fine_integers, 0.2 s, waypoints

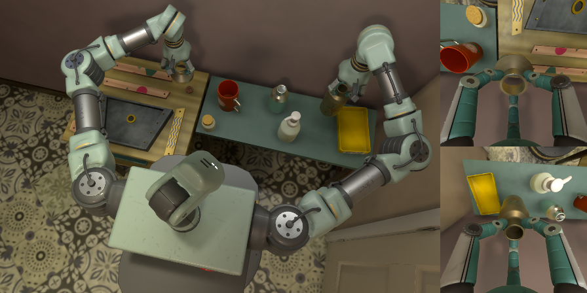R 533 -363 298, 0 0 -100, 49 87 0, 28, tips 0 -20 146, 19 12 146, -20 11 146. L 556 181 221, 0 0 -100, -54 84 0, 39, tips 0 27 145, 24 -14 146, -24 -14 145. Base. Camera -32 -98 1238, 30 8 -95, 20 -98 -1
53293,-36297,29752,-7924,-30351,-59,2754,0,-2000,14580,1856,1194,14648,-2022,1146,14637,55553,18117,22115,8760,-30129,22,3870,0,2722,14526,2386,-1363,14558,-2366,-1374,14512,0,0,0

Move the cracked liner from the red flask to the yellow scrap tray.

52908,-42711,27132,-7941,-30371,25,1299,0,957,12723,-1747,-1094,11555,1769,-959,11637,55547,18101,22145,8759,-30124,41,2403,0,-105,13064,-1191,755,11963,1017,733,12212,-1,3,-2
